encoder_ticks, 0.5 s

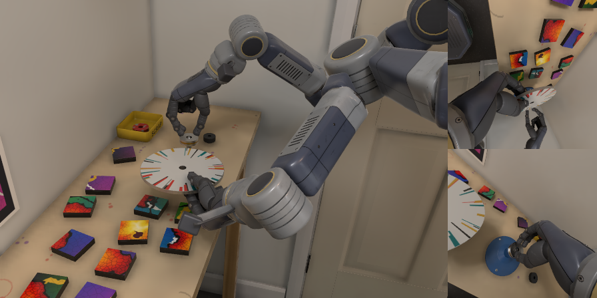R joints 25 39 -47 99 15 -90 25, 543 -130 100, 0 0 -100, 100 8 0, 17, tips 15 31 124, 24 63 126, 6 63 125, -10 40 66, -21 39 59. L joints -57 74 120 115 -12 -100 60, 475 75 111, 66 -75 6, -4 5 100, 0, tips 15 -39 124, 24 -52 125, 7 -53 125, -10 -43 56, -22 -42 51. Torso joints 573. Camera 313 641 529, 16 -84 -51, -98 -21 4
2335,2489,1510,3177,2222,1026,2331,17,15,31,124,24,63,126,6,63,125,-10,40,66,-21,39,59,1400,2891,3414,3353,1912,915,2729,0,15,-39,124,24,-52,125,7,-53,125,-10,-43,56,-22,-42,51,573

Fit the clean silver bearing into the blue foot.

2347,2443,1494,3152,2194,1084,2318,18,15,31,124,24,63,126,6,63,125,-9,40,66,-21,39,59,1402,2891,3412,3348,1912,917,2731,0,24,-85,91,16,-27,109,4,-30,111,-11,-42,56,-22,-42,51,573
